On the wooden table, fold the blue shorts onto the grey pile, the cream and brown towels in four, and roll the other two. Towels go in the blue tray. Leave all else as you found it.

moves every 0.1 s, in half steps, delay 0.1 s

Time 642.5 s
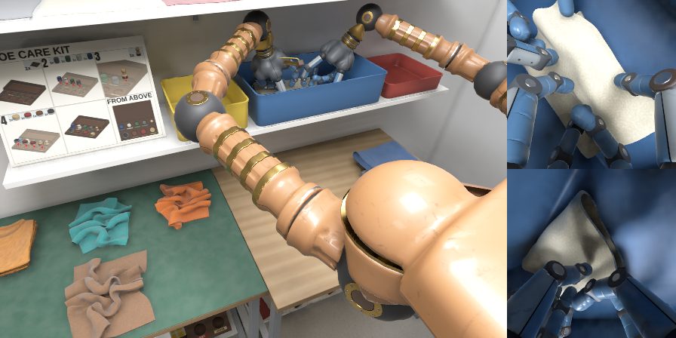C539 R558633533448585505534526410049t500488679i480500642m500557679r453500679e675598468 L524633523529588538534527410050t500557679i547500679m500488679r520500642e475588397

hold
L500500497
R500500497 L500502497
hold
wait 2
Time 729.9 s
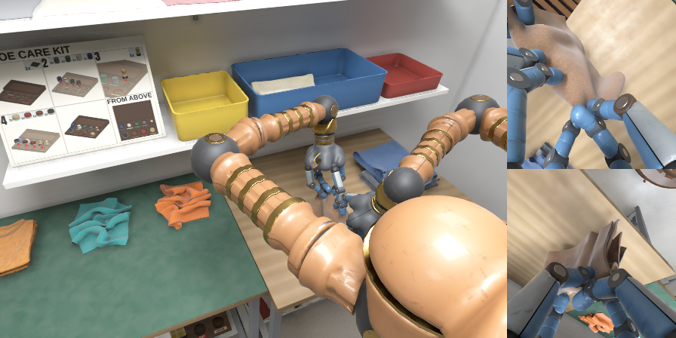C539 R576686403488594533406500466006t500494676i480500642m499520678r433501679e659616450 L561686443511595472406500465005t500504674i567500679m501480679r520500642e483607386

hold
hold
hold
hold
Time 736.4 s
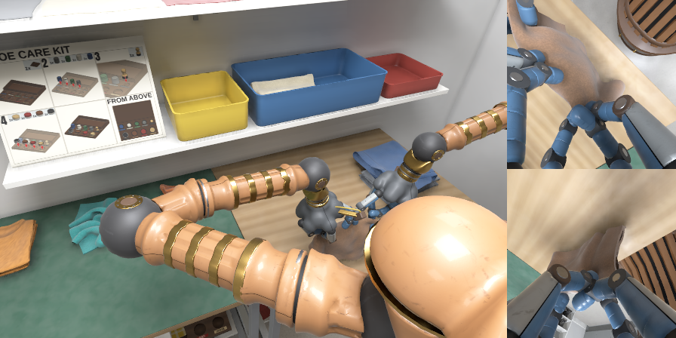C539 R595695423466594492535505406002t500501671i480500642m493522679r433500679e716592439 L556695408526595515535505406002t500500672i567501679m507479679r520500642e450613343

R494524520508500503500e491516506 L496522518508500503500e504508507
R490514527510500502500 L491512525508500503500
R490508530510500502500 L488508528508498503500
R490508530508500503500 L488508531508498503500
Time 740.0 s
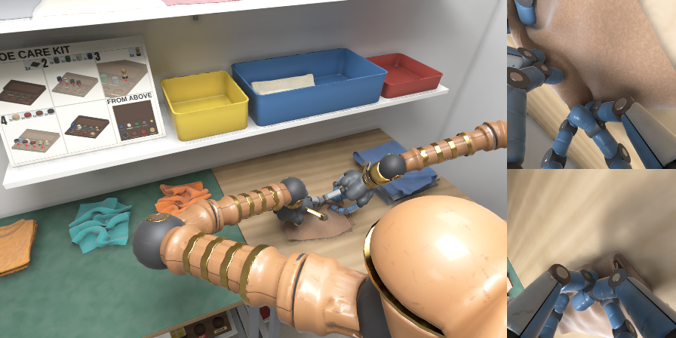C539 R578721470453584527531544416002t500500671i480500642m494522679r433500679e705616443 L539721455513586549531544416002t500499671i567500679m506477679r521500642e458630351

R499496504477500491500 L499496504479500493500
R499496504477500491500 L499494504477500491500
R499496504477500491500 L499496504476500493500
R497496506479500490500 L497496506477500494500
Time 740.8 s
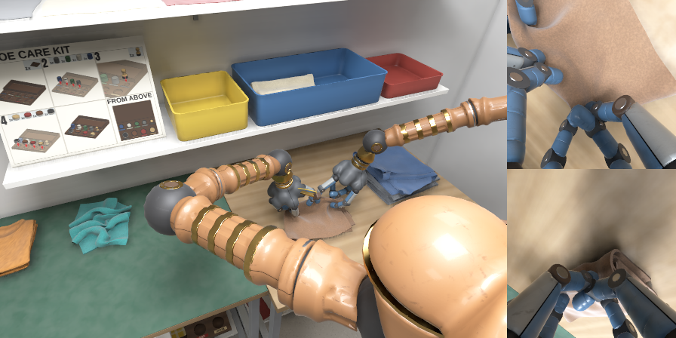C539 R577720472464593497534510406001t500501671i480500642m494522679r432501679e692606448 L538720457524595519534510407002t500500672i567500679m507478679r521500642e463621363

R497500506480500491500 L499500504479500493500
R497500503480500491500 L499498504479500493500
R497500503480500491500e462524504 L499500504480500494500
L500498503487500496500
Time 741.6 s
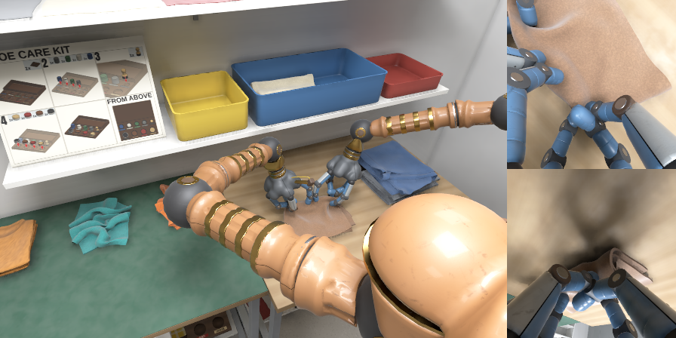C539 R577720473472593476534486407001t500502670i479500641m494522679r432500679e684612449 L538720458533594498534486407002t500500672i567500679m506478679r521500642e470624370

Lt500514507m494493500
Lt500515507
Lm494493500
Lm498493500
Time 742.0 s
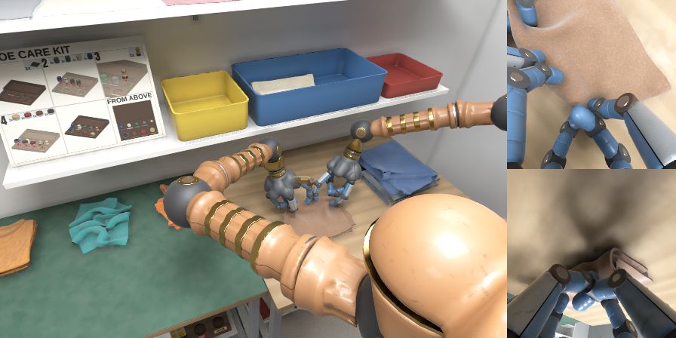C539 R577721473472593476534486407001t500502670i479500641m495522679r432500679e684613449 L538720459533595498534486407015t500509676i567500679m502475678r521500642e470624370

R500498497 Lm499493499
Lm500493499
Lm500493499
Lm500491500
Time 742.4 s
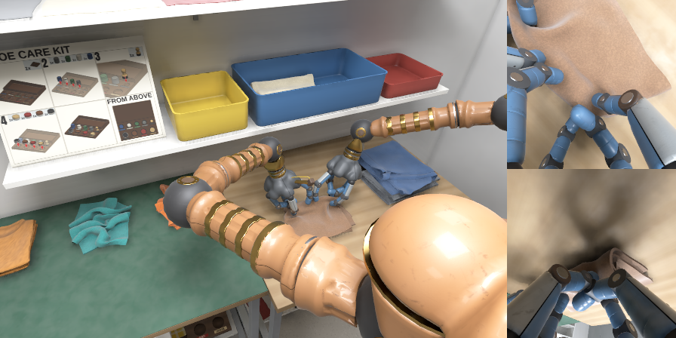C539 R577720473472593476534486407001t500502670i479500641m495522679r432500679e684613449 L538720458533595498534486407028t500514678i567500679m500467678r521500642e470624370

Lm500490501
Lm500489501
Lm500489501
Lm500489501
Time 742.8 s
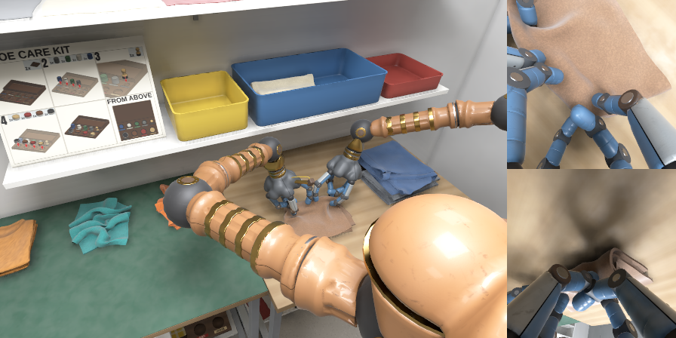C539 R577720473472593476534486407001t500502670i479500641m495522679r432500679e684613449 L538720458533595498534486407039t500514679i567500679m500456678r521500642e470624370

Lm500488501
Rt500493500m505493500 Lm500488500
Rt500490501 Lm500492500
Rt500490500
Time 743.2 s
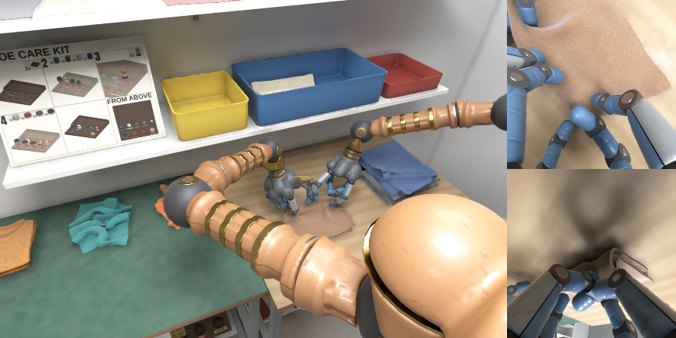C539 R577720473472593476534486407002t500500670i479500641m495522680r432500679e684613449 L538720458533595498534486407053t500514679i567500679m500442679r521500642e470624370

Rt500490500
Rt500488502
Rt500485504
Rt500483505m501498499
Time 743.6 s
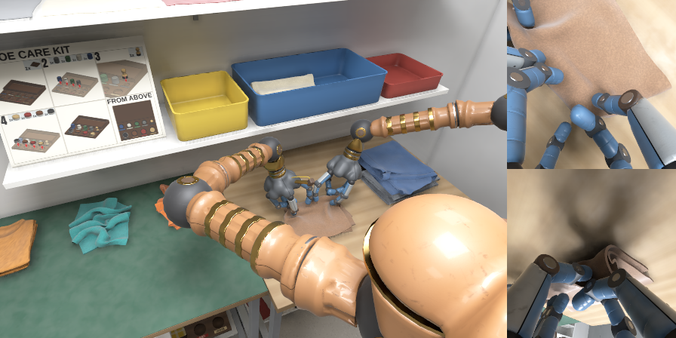C539 R577720473472593476534486407011t500486671i480500642m499517680r432500679e684613449 L538720458533595498534486407057t500514679i567500679m500438679r521500642e469624370

Rt500483504
Rt500482503
Rt500482503
Rt500481502
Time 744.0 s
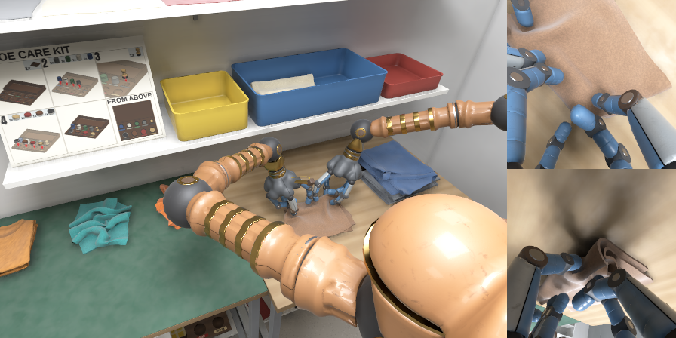C539 R577720473472593476534486407032t500464677i480500642m499515679r432500679e684613449 L538720458533595498534486407057t500514679i567500679m500438679r521500642e470624370

Rt500481501
Rt500485500
R499496499503500500500t500492500 L501498499501500501500
R499486501510500502500 L500486503510500504500
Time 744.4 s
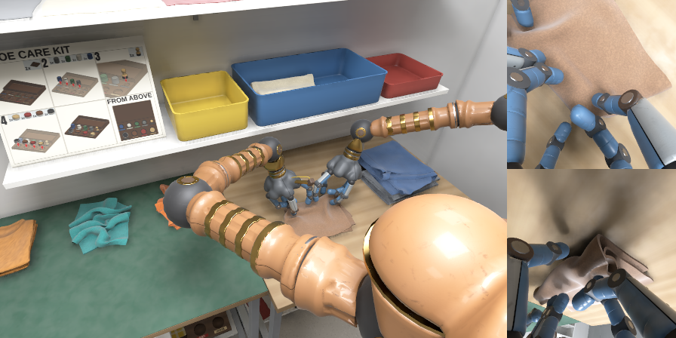C539 R577720473472593476534486407055t500441679i480500642m499515679r432500679e684613449 L538720458533595498534486407057t500514679i567500679m500438679r521500642e469624370

R499474504517500506500 L499474504515500507500
R500470500516500504500e516470499 L501470499514500506500
R502472493511500503500e507472502 L502470493510500504500e490476496
R500472492507500502500e506480500 L503472492508500503500
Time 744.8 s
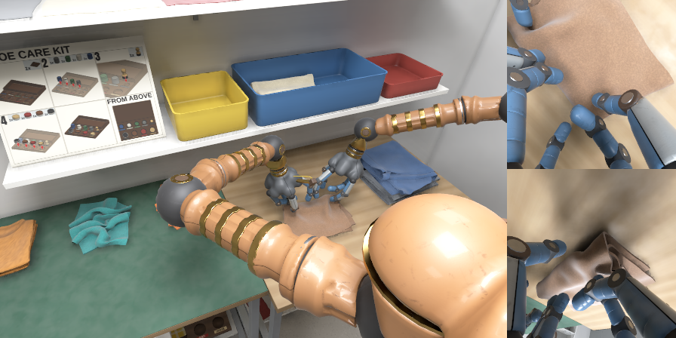C539 R577716474469594484534496406057t500438679i480500642m500515679r433500679e687607449 L537716459529596506534496406057t500515679i567500679m500438679r521500642e466620367

R502472493507500502500e507484499 L504472493507500502500
R504472493507500502500e508478500 L504472493507500502500
R503476492506500503500e506482500 L503474494506500503500
R500488492 L503486494503500503500
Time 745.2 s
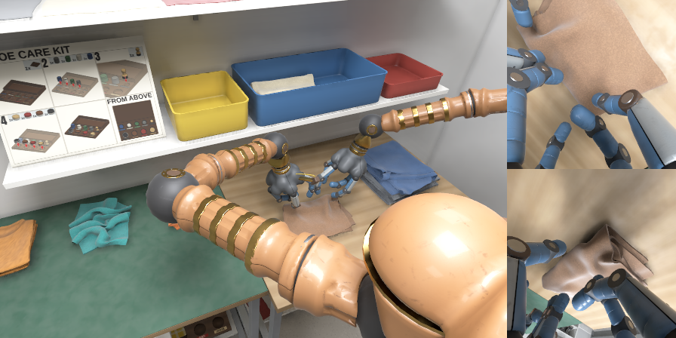C539 R577710473467594490534502406057t500438679i480500642m500515679r432500679e691600449 L538710458527595512535502406057t500515679i567500679m500438679r521500642e463615365

hold
hold
R499498499501500499500
R500498497
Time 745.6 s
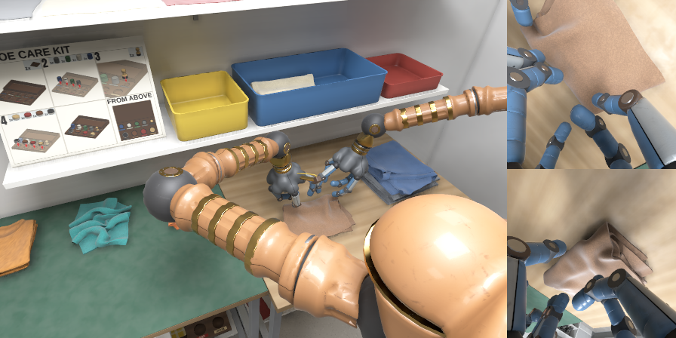C539 R577708472466594491534503406057t500438679i480500642m500515679r433500679e692599448 L538708458526596513535504406057t500515679i567500679m500438679r520500642e463613364

hold
Lt500498500i495500500m500489500
hold
hold
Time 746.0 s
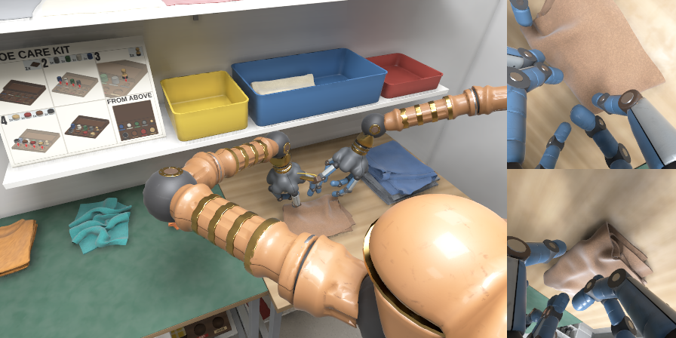C539 R577708472466594492534504406057t500438679i480500642m500515679r433500679e692599448 L538708458526596513534504406059t500514679i567500679m500436679r520500642e463613364

Lm500497500
hold
L500498497
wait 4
Rt500490500m500497500r507500500
hold
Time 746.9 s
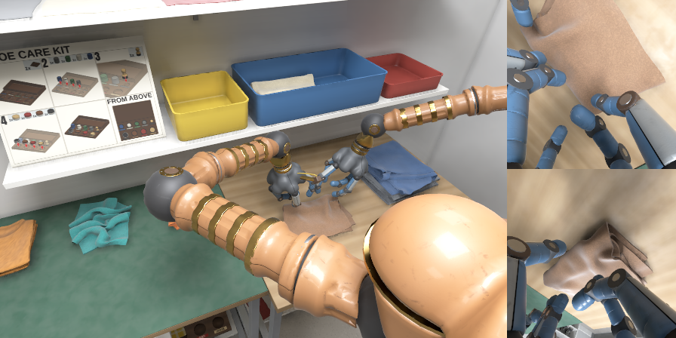C539 R577708472467594492534504406057t500438679i480500642m500515679r431500679e691599449 L538709458526596513535504406065t500513679i563500679m500428679r520500642e463613365

hold
hold
hold
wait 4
R504508490492500497500 L504508493493500496500
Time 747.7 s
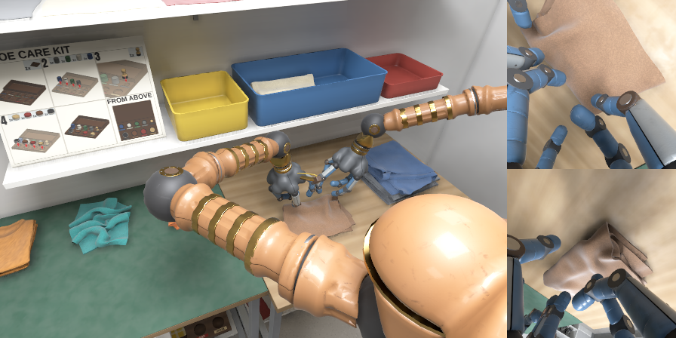C539 R577708472467594492534504406064t500428679i480500642m500512679r437500679e691599449 L538709458526596513535504406065t500513679i563500679m500428679r520500642e463613365

R506518483483500494500 L510518487486500491500
R507522482480500494500 L511522486482500490500
R507522482483500494500 L511522486482500493500
R503520489490500496500e479522504 L507520490490500496500
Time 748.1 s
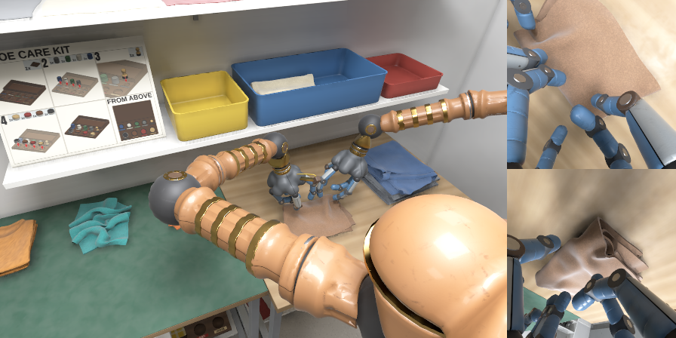C539 R578712469470594482534493406064t500428679i480500642m500512679r437500679e690604449 L540712456531595504534493406065t500513679i563500679m500428679r520500642e465618366

R500518494 L503518494
R500516497 L499518496
R501518499 L500518497e508510506
R501518499 L501518499e510510507
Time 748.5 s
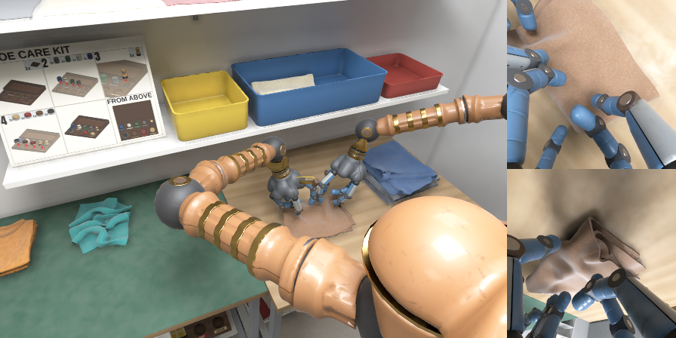C539 R579717468472593477534488407064t500428679i480500642m500512679r437500679e688607449 L540717454533594500534488407065t500513679i562500679m500428679r520500642e466622367

R501518499 L501518499e510512507
R500518497 L500518497
R500516497 L499516499
R500508497
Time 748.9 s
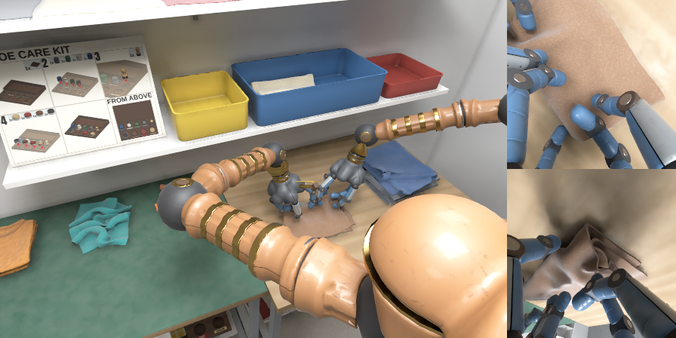C539 R579721468472593477534488407064t500428679i480500642m500512679r437500679e687610449 L541721454533594500534488407065t500513679i562500679m500428679r521500642e467624367

hold
hold
L501500499
R501500499
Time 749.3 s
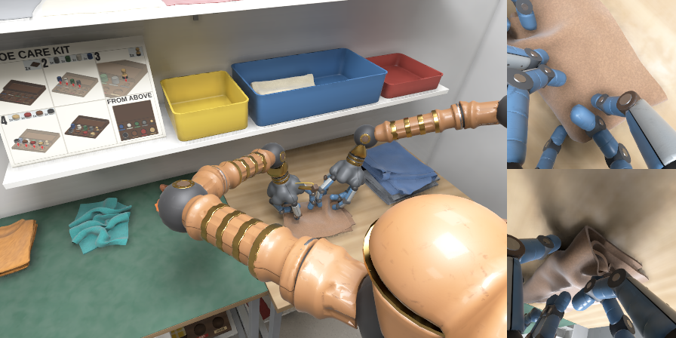C539 R579722468472593478534488407064t500428679i480500642m500512679r437500679e687611449 L540722454533594500534488407065t500513679i562500679m500428679r520500642e467624367

L500500497
R501502499 L500502497
hold
hold
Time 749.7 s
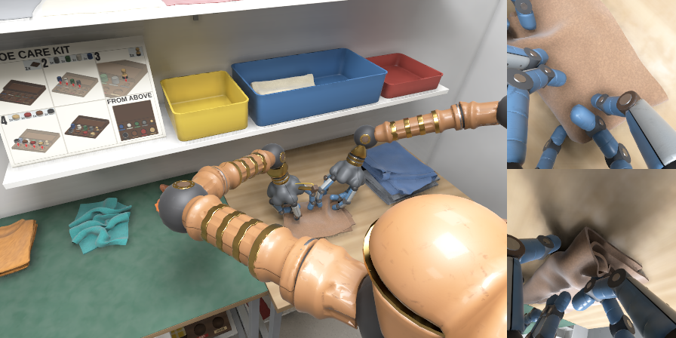C539 R579723468472593478534488407064t500428679i480500642m500512679r437500679e687611449 L541723454533594500534488407065t500513679i562500679m500428679r520500642e468625367

hold
R500500497 L501500499
R500502497 L501502499
hold
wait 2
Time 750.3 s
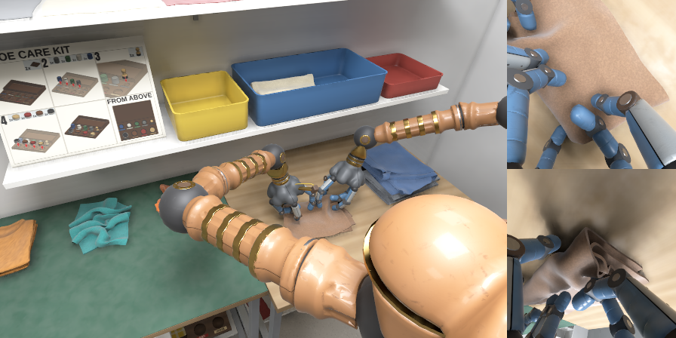C539 R579723468472593478534488407064t500428679i480500642m499512679r437500679e687612449 L541723454533594500534488407065t500513679i562500679m500428679r520500642e468625367

R501502499 L500502497
hold
R499502499 L501502499
hold
hold
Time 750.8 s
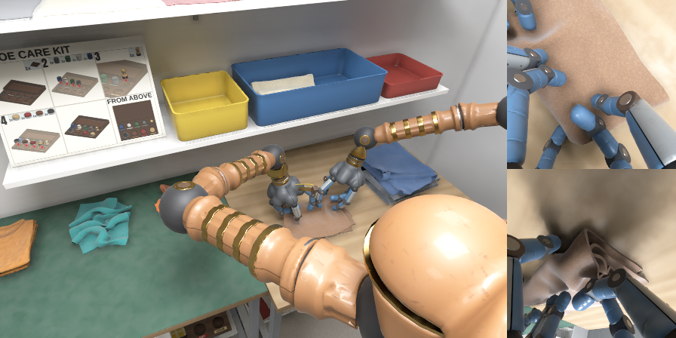C539 R579724468472593478534488407064t500428679i480500642m499512679r437500679e686612449 L541724454533594500534488407065t500512678i562500679m500428679r520500642e468625367

hold
R501502499 L500502497
L500504497
hold
hold
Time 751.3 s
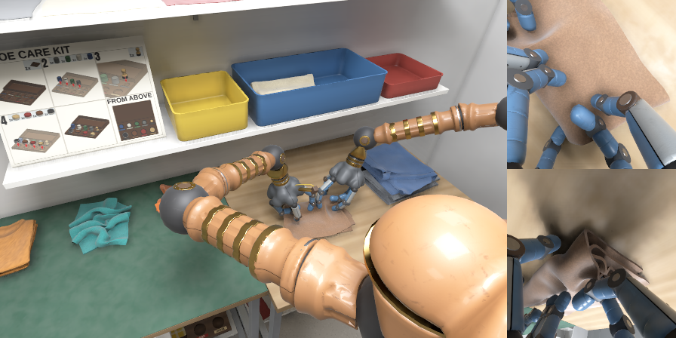C539 R579724468472593478534488407064t500428679i480500642m499512679r437500679e686613449 L541724454533594500534488407065t500512678i562500679m500428679r520500642e468626367

R500502497 L500502500
R500504497 L500504500
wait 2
R500504500
R500506500
Rt500499500
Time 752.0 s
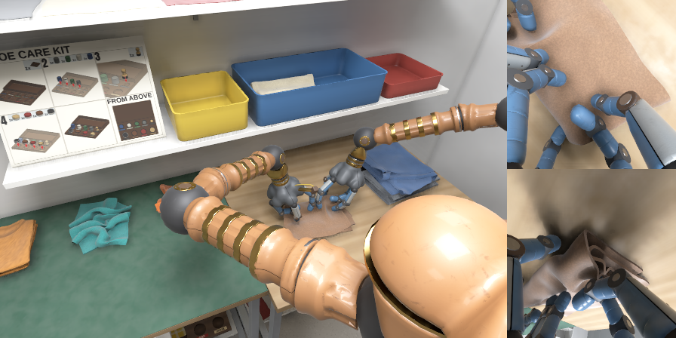C539 R579725468472593478534488407063t500429679i480500642m499512679r437500679e686613449 L541724454533594500534488407065t500512678i562500679m500428679r520500642e468626367

hold
Rt500498500
R500504497
Lm500513500
Rt500498500 Lm500512501
Lm500512501
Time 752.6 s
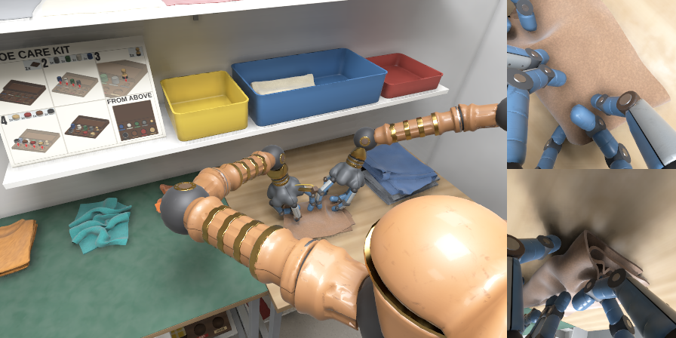C539 R579725468472593478534488407063t500428679i480500642m499511679r437500679e686613449 L541724454533594500534488407059t500512678i562500679m500434679r520500642e468626367

Lm500511500
Lm500512500
Lm500512499
Rt500499500 Lm500510499
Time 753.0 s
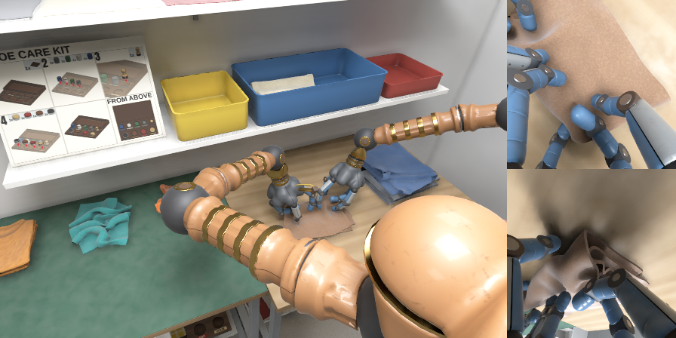C539 R579725468472593478534488407063t500428679i480500642m499511679r437500679e686613449 L541724454533594500534488407046t500512678i562500679m500447680r520500642e468626367

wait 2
Rt500499501
hold
Rt500500501
hold
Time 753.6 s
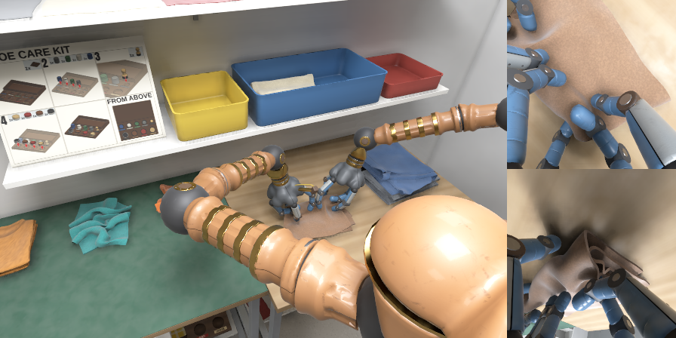C539 R579725468472593478534489407063t500429679i480500642m499512679r437500679e686613449 L541724454533594500534488407039t500512678i562500679m500454679r520500642e468626367

Rt500511500
Rt500519500
hold
Rt500512500
Rt500507500
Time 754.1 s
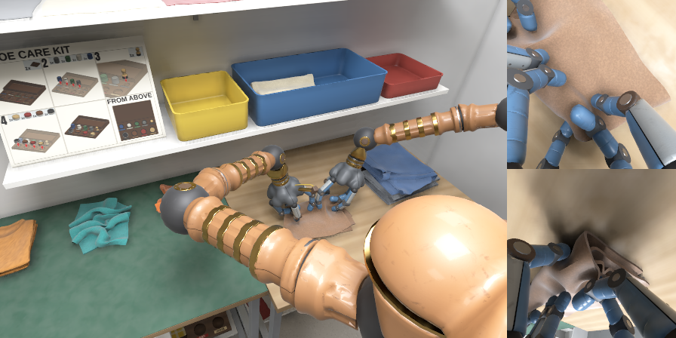C539 R579725468472593478534488407046t500446679i480500642m499511679r437500679e686613449 L541724454533594500534488407039t500512678i562500679m500454679r520500642e468626367

hold
hold
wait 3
Lm500507502
hold
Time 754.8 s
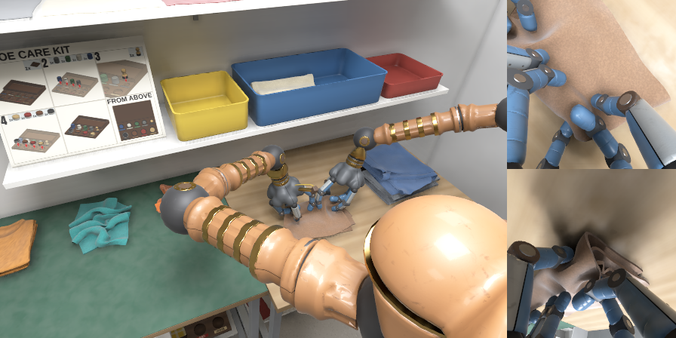C539 R579725468472593477534488407040t500451679i480500642m499511679r437500679e686613449 L541724454533594500534488407039t500512678i562500679m500454679r520500642e468626367

hold
Lm500510500
Lm500511499
Lm500511498
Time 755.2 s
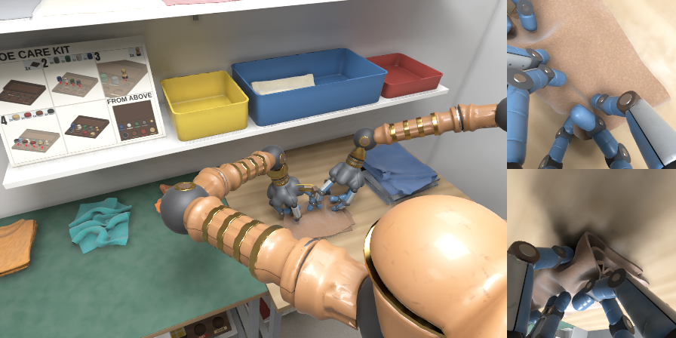C539 R579725468472593477534488407040t500451679i480500642m499511679r437500679e686613449 L541724454533594500534488407032t500513678i562500679m500461682r521500642e468626367

Lm500510497
hold
hold
Rt500512501
hold
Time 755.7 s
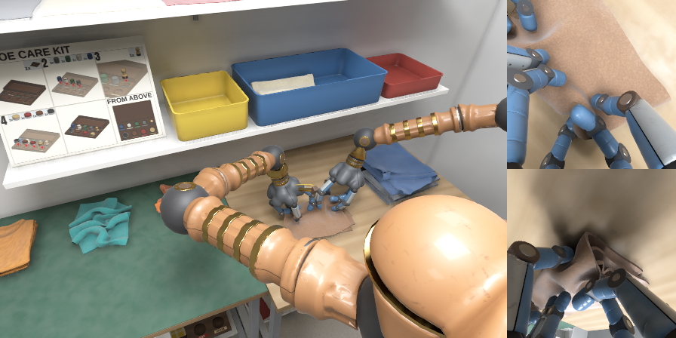C539 R579725468472593477534488407040t500451679i480500642m499511679r437500679e686613449 L541724454533594500534488407026t500513678i562500679m500467681r521500642e468626367

Rt500513500
Rt500513498 L500504497
hold
hold
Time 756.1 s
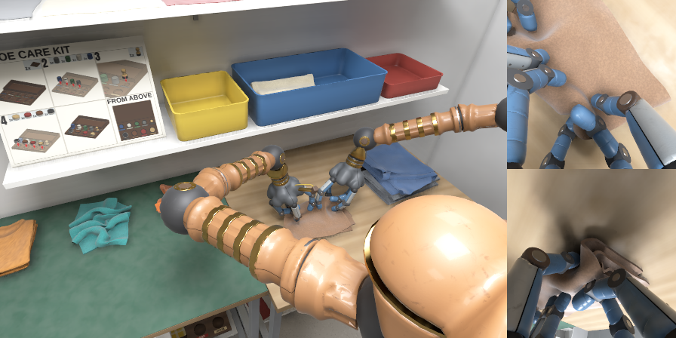C539 R579725468472593477534488407026t500466680i480500642m499511679r437500679e686613449 L541724454533594500534488407026t500513678i562500679m500467681r521500642e468626367

hold
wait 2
Lt500482490m500507500
Lm500514494
Lm499515494
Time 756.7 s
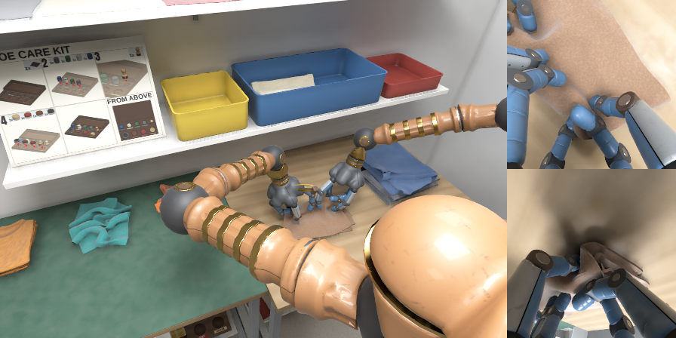C539 R579725468472593477534488407022t500470680i480500642m499512679r437500679e686613449 L541724454533594500534488407018t500506675i562500679m501468682r521500642e468626367

Lm499515493
Lm499515494
hold
hold
Lm499515493
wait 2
Rt500511500m501486492
Rt500515497
Rt500516496
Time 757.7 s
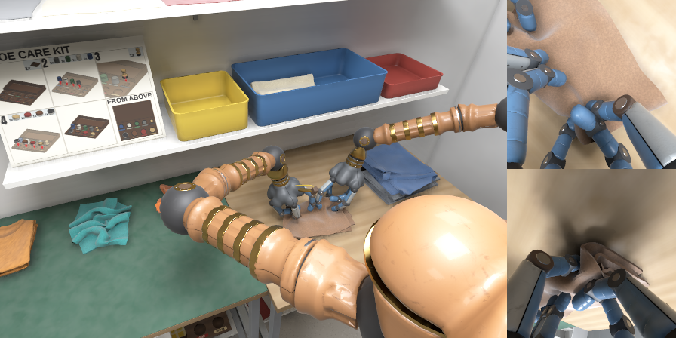C539 R579725468472593477534488407020t500471680i480500642m498511678r437500679e686613449 L541725454533594500534488407012t500502673i562500679m501470680r521500642e468626367

Rt500520492m502488492
Rt500520491
Rt500521490
Rt500522490
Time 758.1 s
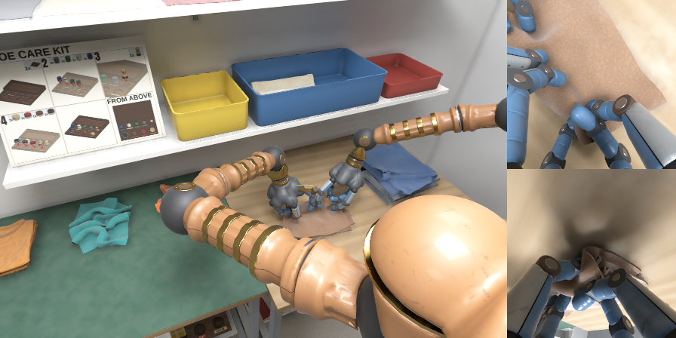C539 R579725468472593478534488407012t500479681i479500641m498510677r437500679e686613449 L541725454533594500534488407012t500502673i562500679m501470680r521500642e468626367

Rt500522489m502486491
Rt500522488
Rt500524487
Rm502485491
Rm502485491
Rt500524486m503485491
R503496494t500524486 L500496497
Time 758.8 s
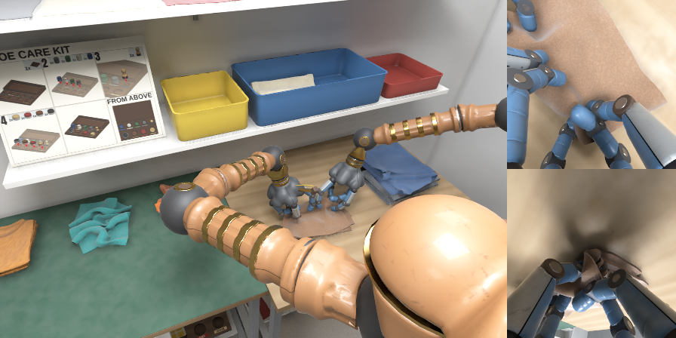C539 R579725468472593478534488407011t500483681i479501641m497513678r437500679e686613449 L541725454533594500534488407012t500502673i562500679m501470680r521500642e468626367

R504482490503500500500m503485491e506486500 L503482492501500501500
R504470487504500501500t500524485m502485491e507474502 L503468486503500503500
R504462484504500501500t500524485m502485491e511472500 L503464483504500501500
R506460486504500501500e513474499 L506464483504500501500e490476496
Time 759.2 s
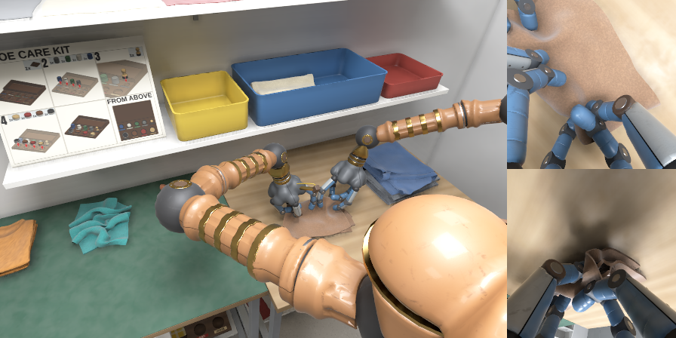C539 R579721467471594479534490407010t500485680i479501641m497515678r437500679e688610449 L541720453532595502534490407011t500501673i562500679m501471680r521500642e466624366

R507462485504500501500m503486491e514476497 L506464483504500501500
R506466483506500503500t500524485m503486492e514474497 L506464483504500501500
R506468480506500503500 L506468480506500503500
R507466482504500501500t500524485m503487493 L506466480506500503500
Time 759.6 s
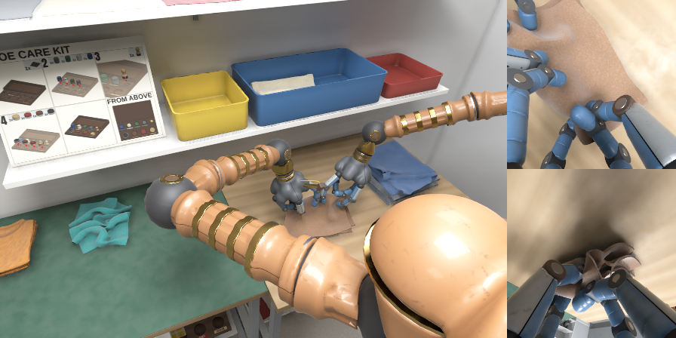C539 R580713463470594483535494406010t500486679i479501641m497516678r438500679e692602448 L543713449531595506534494406011t500501673i562500679m501471680r521500642e463617363

R507462485504500501500 L506464483504500501500
R507464482506500503500 L507466482504500501500
R506466480506500503500m503487493e510472496 L506466480504500501500
R506466483504500501500e507466496 L506464483506500503500
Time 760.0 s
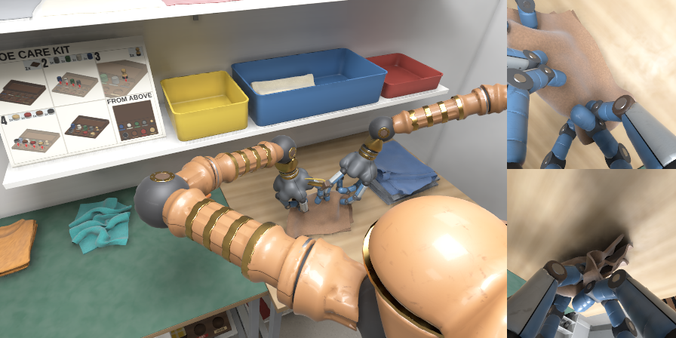C539 R582705460468594487535499406010t500488679i479501641m497517678r438500679e696596447 L544705446529595509534499406011t500501673i562500679m500471680r521500642e460613360

R506464486507500502500e504472496 L504464487507500502500
R504462490507500502500m503487494e511478494 L503464489507500502500
R503462492506500503500e509476494 L502462490506500503500
R504464490506500503500 L503464492506500503500
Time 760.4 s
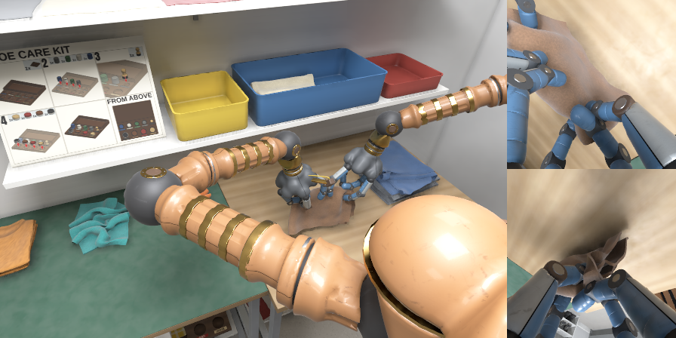C539 R583697457467594491534504406010t500488679i479501641m497518678r438500679e699588446 L545697443528595514534504406011t500501673i562500679m500471680r521500642e457608357

R504464490507500502500 L503464492506500503500
R503464492508500503500 L502464490507500502500e494474494
R503464492507500504500e509476492 L502464490507500502500e496474493
R504462490506500503500 L504462490506500503500
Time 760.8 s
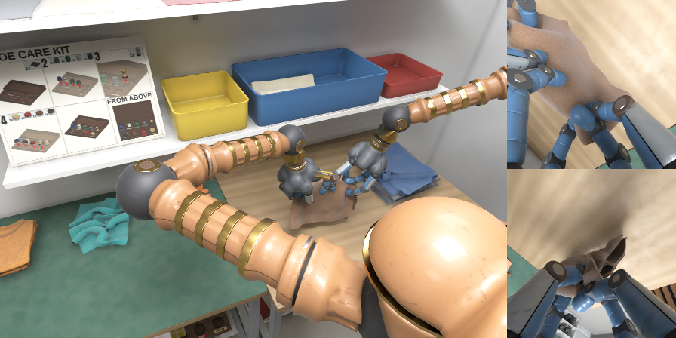C539 R583689456465594497534510407010t500488679i479501641m497518678r438500679e702581444 L545690442526595519534509407010t500501672i562500679m500471680r521500642e456602355

R504462490507500502500 L503462492507500502500
R503470492507500502500 L503470492507500502500
hold
R501496499
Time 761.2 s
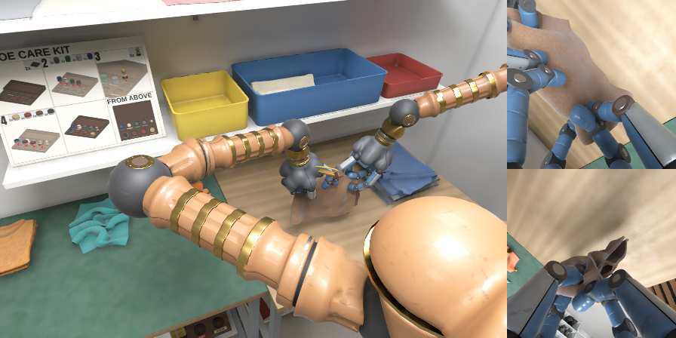C539 R584682455463593501534514407010t500488679i479501641m497518678r438500679e704574441 L546682441525594524534514407010t500500672i562500679m500471680r521500642e455597353

hold
L500498497
hold
hold
